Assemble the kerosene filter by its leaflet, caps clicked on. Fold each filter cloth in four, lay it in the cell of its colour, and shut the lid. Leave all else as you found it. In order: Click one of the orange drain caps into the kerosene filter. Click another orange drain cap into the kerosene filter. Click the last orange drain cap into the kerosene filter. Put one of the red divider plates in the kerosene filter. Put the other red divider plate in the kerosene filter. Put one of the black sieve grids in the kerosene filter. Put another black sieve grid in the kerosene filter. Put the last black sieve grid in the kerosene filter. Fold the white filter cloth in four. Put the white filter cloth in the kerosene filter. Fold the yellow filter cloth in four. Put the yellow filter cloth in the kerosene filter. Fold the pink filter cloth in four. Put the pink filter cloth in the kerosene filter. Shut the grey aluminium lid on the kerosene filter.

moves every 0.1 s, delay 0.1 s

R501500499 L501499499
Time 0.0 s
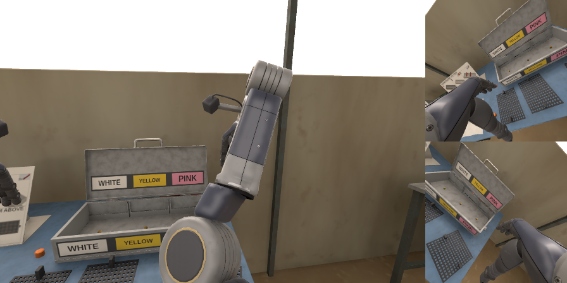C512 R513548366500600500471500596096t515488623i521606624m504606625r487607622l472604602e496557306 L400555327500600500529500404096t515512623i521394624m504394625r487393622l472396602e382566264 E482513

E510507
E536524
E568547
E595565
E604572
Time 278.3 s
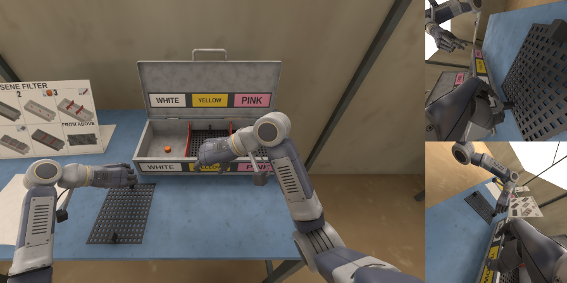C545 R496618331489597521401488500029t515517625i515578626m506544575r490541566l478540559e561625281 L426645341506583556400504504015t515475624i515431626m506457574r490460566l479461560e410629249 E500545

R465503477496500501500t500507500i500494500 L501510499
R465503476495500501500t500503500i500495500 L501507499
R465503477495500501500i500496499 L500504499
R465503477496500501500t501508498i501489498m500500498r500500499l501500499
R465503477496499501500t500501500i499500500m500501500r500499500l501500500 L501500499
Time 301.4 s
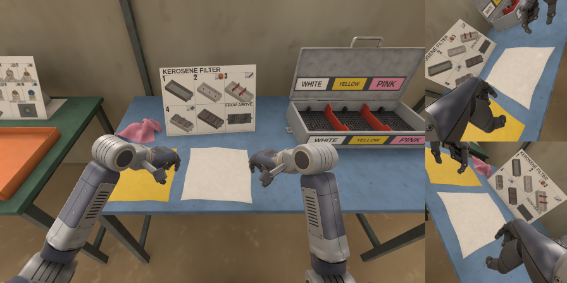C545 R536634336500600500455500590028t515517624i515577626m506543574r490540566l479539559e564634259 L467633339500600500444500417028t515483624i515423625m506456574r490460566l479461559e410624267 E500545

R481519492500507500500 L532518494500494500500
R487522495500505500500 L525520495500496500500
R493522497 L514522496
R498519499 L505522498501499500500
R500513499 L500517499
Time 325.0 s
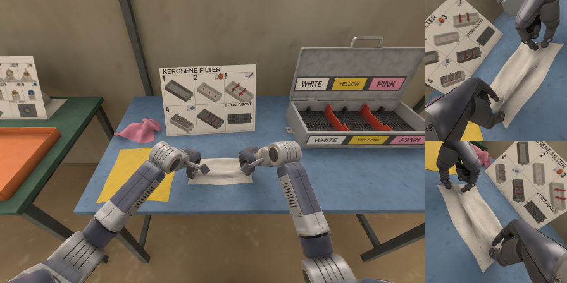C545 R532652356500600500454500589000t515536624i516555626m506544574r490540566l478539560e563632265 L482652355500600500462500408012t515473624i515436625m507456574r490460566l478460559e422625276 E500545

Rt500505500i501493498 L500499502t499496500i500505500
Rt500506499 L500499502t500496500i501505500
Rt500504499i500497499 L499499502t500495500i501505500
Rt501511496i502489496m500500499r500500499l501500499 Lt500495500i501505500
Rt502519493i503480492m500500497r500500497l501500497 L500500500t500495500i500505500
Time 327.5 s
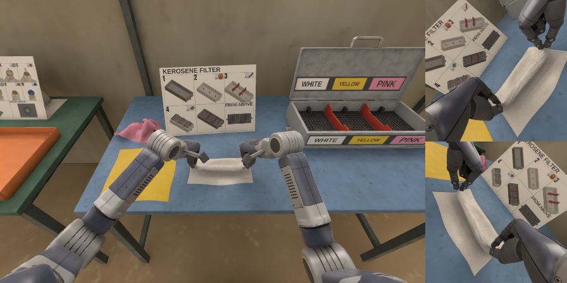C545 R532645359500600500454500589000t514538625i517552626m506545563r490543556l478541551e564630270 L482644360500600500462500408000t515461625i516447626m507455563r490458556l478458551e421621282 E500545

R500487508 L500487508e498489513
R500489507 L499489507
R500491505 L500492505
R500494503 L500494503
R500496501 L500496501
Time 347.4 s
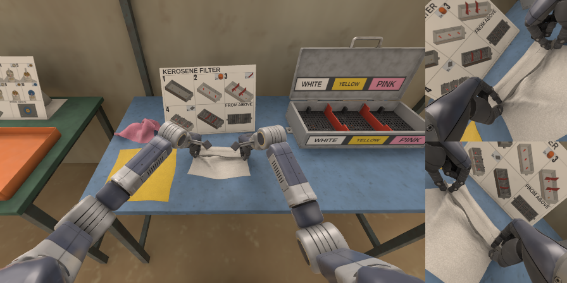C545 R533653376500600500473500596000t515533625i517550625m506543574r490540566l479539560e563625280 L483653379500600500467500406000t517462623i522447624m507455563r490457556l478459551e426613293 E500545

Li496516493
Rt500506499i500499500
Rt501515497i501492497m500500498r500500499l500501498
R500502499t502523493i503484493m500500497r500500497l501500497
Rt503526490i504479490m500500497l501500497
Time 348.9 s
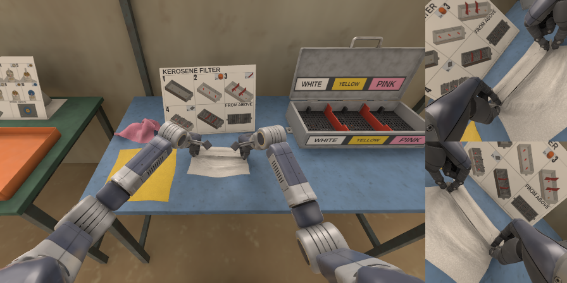C545 R533653376500600500473499596000t515536625i517551625m507544564r490540557l478541552e562625280 L483653379500600500467500406000t510459622i519448625m507455563r490457556l478459551e426613293 E500545

Rm500501499r500501499
Rr500501499
Rr500501499
Rr499502499
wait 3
R500500499 L499499500
R500498499 L499496500
R500493499 L499492499
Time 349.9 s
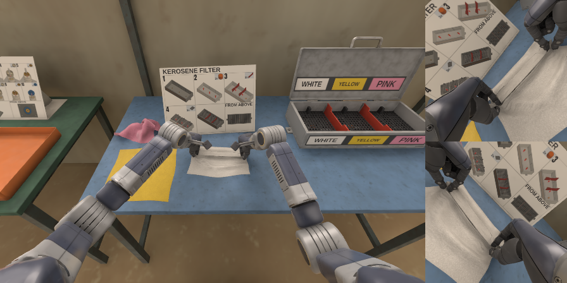C545 R533653376500600500473500596000t515536625i517551625m507545563r489543556l478542551e562625280 L483653379500600500467500406000t509459622i517448625m507455563r490457556l478459551e426613293 E500545

R501487499 L499487499
R501482498 L500482499
R501479498 L500478498
R500478499 L500477498
R500478500 L500478498
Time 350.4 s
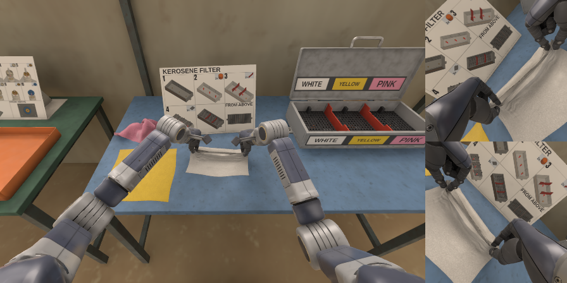C545 R533646376500600500473500596000t515536625i517551625m507545563r489543556l478542551e563623282 L483646379500600500467500406000t509460622i517448625m507455563r490457556l478459551e425611294 E500545

R500478499 L499478498
R500477499 L500477497
R500477499 L500478496
R500478499 L500478496
R500478499e504489511 L500478497
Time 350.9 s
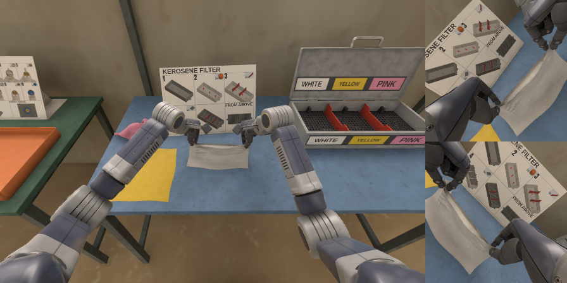C545 R533634376500600500473499596000t515536625i517551625m507545563r489543556l478542551e563620286 L483634378500600500467500406000t509460622i517448625m507455563r490457556l478459551e425608297 E500545

R500479499 L500478497
R501482499 L500482497e498490506
R500486499 L500486497e498492505
R500490499 L500490497e499494504
R500494499 L500494498
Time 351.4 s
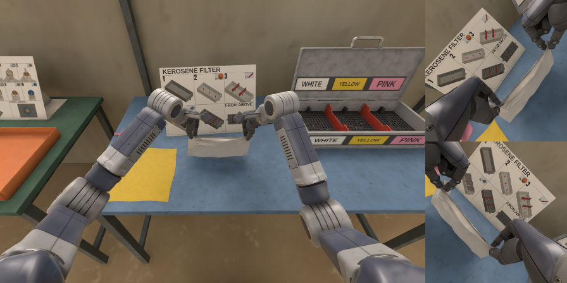C545 R533624376500600500473500596000t515536625i517551625m507545563r489543556l478542551e565615290 L483624377500600500467500406000t509460622i517448625m507455563r490457556l478459551e424604300 E500545

hold
hold
R501499499 L500499499
hold
hold
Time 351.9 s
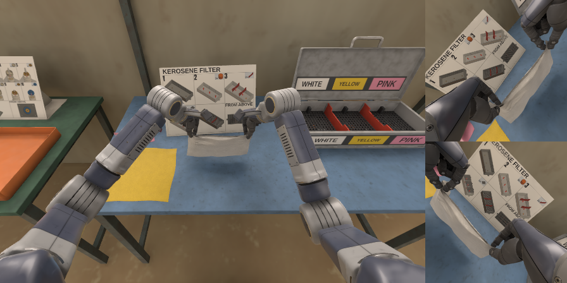C545 R533623376500600500473500596000t515536625i517551625m507545563r489543556l478542551e565614291 L483622376500600500467500406000t509460622i517448625m507455563r490457556l478459551e424603300 E500545

hold
hold
hold
hold
hold
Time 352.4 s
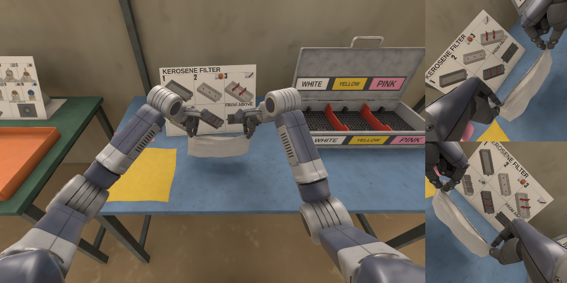C545 R533622376500600500473500596000t515536625i517551625m507545563r489543556l478542551e565614291 L483622376500600500467500406000t509460622i517448625m507455563r490457556l478459551e424603300 E500545

hold
hold
hold
hold
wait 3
R500501498 L499501498
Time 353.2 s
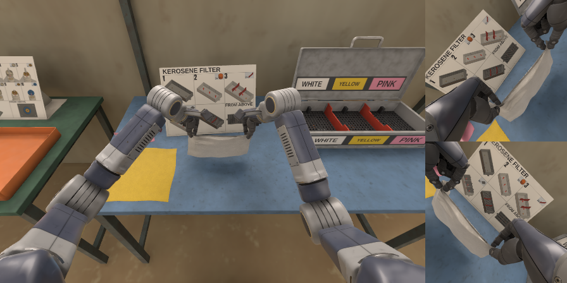C545 R533622376500600500473500596000t515536625i517551625m507545563r489543556l478542551e565614291 L483622376500600500467500406000t509460622i517448625m507455563r490457556l478459551e424603300 E500545

R500502496501500500500 L499503497501500500500
R500505494502500500500 L500506495502500500500
R500508492503500500500 L500508492503500500500
R500511490504500500500 L500511490504500500500
R500514488505500500500 L500513488505500500500
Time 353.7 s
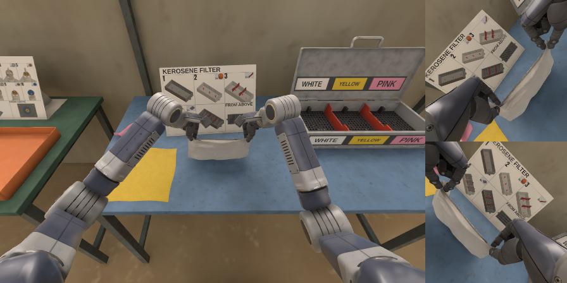C545 R533625374500600503473497596000t515536625i517551625m507545563r489543556l478542551e565618288 L483625375500600503467503406000t509460622i517448625m507455563r490457556l478459551e423606298 E500545

R500515486506500500500 L499514486506500501500
R500514485506500500500 L500514485506500501500
R500512484506500500500 L500513484507500500500
R500512484507500500500 L500513483507500500500
R500512483507500500500 L500512483507500500500
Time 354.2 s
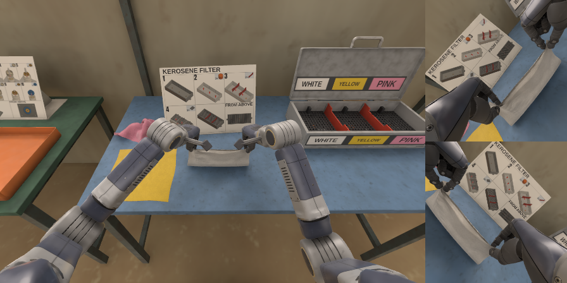C545 R533633367500599515473486595000t515536625i517551625m507545563r489543556l478542551e564627275 L483633367500599515467514407000t509459622i517448625m507455563r490457556l478459551e420616288 E500545

R501512483507500500500 L500512483507500500500
R501512483507500500500 L500512483506500500500
R500512482507500500500 L500512483506500500500
R500511482507500500500 L500511482507500500500e502516470
R500511482507500500500 L500511482508500501500
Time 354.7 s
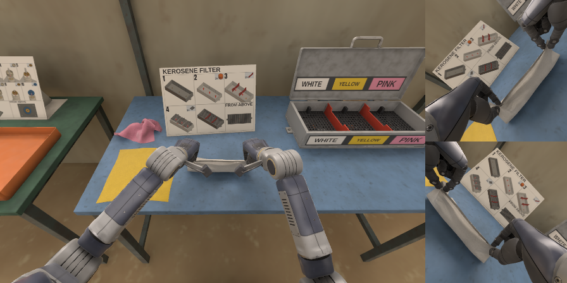C545 R533640358500596528473473593000t515536625i517551625m507545563r489543556l478542551e560636257 L482640359500596528467526409000t509459622i517448625m507455563r490457556l478459551e420627273 E500545

R500511482507500500500 L500511482507500501500
R501511482507500500500 L500511482507500500500
R501510482507500500500 L500511481507500500500
R501509483507500500500 L500511481507500500500e528514451
R501507485505500500500 L500508484505500500500e524508460
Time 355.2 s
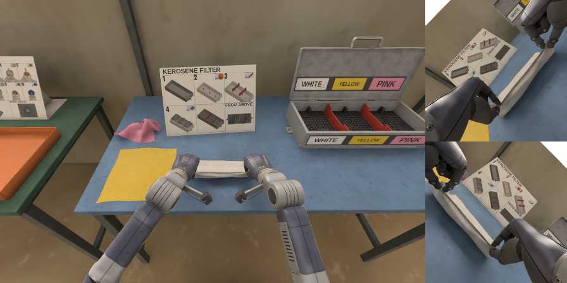C545 R533646350500591541473461588000t515537625i517551625m507545563r489543556l478542551e553639237 L482646350500591541467538414000t509459622i517448625m507455563r490457556l478459551e427636251 E500545

R500505487504500500500 L500503489504500500500e511502476
R500505489504500500500 L499503491504500501500e492498488
R500505489504500500500 L499505489504500501500e478496494
R500504489503500500500 L499506487503500500500e472494497
R500503490503500500500 L500505488502500499500e476494499
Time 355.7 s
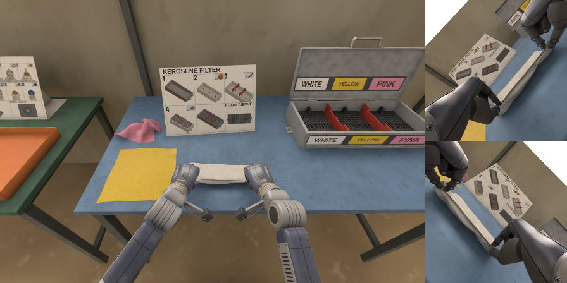C545 R533649343500588548473454585000t515537625i517551625m507545563r489543556l478542551e546637224 L482649344500588548466545417000t509459622i517448625m507455563r490457556l478459551e429637238 E500545

R500502493 L500503492
R501501496 L500501495501500500500
R501500498
hold
hold
